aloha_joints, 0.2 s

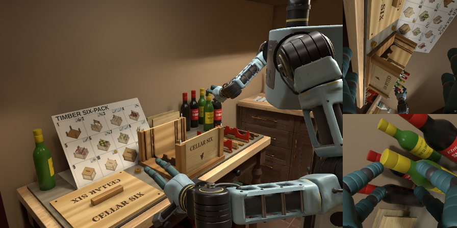R joints 66 98 -112 135 -10 -90 -86, 355 -525 232, 51 -79 -33, -60 -5 -80, 38, tips 18 -27 131, 19 27 131, -19 27 131, -19 -27 131. L joints -23 19 35 103 -81 79 -60, 391 332 171, 61 -73 -32, 49 3 87, 112, tips 19 66 131, 19 -66 131, -19 -66 131, -19 66 131. Torso joints 863. Base. Camera 222 889 533, 25 -93 -27, -97 -25 -3
[-0.409, 0.336, 0.615, 1.805, -1.413, 1.376, -1.043, 1.00, 0.019, 0.066, 0.131, 0.019, -0.066, 0.131, -0.019, -0.066, 0.131, -0.019, 0.066, 0.131, 1.147, 1.708, -1.955, 2.348, -0.181, -1.576, -1.505, 0.34, 0.018, -0.027, 0.131, 0.019, 0.027, 0.131, -0.019, 0.027, 0.131, -0.019, -0.027, 0.131, 0.863, 0.000, 0.000, 0.000]

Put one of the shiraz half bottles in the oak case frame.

[-0.410, 0.336, 0.616, 1.806, -1.413, 1.375, -1.042, 1.00, 0.019, 0.066, 0.131, 0.019, -0.066, 0.131, -0.019, -0.066, 0.131, -0.019, 0.066, 0.131, 1.015, 1.715, -2.105, 2.239, -0.564, -1.660, -1.632, 0.34, 0.018, -0.027, 0.131, 0.019, 0.028, 0.131, -0.019, 0.027, 0.131, -0.019, -0.027, 0.131, 0.862, 0.000, 0.000, 0.000]
